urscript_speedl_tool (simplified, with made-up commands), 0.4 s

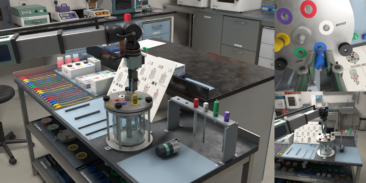R -26 483 1244, -1 100 0, -40 -1 91, 17. Base. Camera 1501, -1 38 93, 100 2 0

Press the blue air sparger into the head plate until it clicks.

speedl(in_tool([0.000, 0.000, 0.050, 0.00, 0.00, 0.00]), a=5)
rq_move(254)
set_base([0.000, 0.000, 0.000])
